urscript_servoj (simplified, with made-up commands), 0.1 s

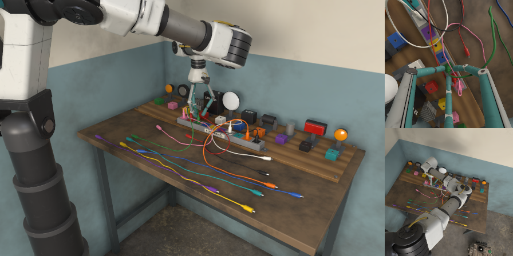R joints 51 54 -67 93 67 -82 -56, 565 -371 82, 0 0 -100, -3 100 0, 23, tips 0 -19 199, 15 9 199, -15 8 199. Torso joints 496. Base. Camera -589 -516 608, 88 13 -46, 14 -99 -1
servoj([0.8929, 0.9382, -1.1658, 1.6223, 1.1742, -1.4335, -0.9714])
rq_move(221)
set_thumb([0.000, -0.019, 0.199])
set_index([0.015, 0.009, 0.199])
set_middle([-0.015, 0.008, 0.199])
set_torso([0.496])
set_base([0.000, 0.000, 0.0000])

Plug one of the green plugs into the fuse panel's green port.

servoj([0.9319, 0.9712, -1.1508, 1.7156, 1.2084, -1.5003, -0.9029])
rq_move(214)
set_index([0.018, 0.011, 0.199])
set_middle([-0.019, 0.011, 0.199])
set_base([0.000, 0.000, 0.0002])
